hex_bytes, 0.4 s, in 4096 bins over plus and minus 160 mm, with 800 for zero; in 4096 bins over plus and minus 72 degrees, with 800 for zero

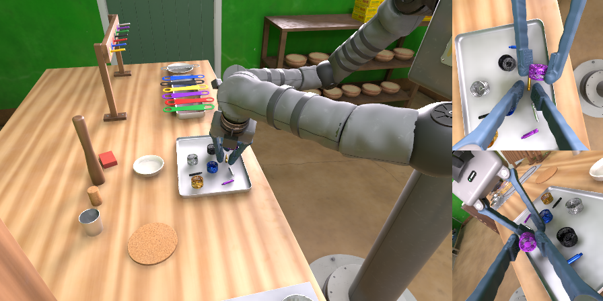R 29 463 653, -6 36 -93, -87 44 22, 28. L 11 481 613, -9 93 37, 98 15 -13, 14. Camera 1308, 1 60 80, 100 -2 0

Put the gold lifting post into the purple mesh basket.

7AD83A82F800800800CF37FC7FF809800800800E3D
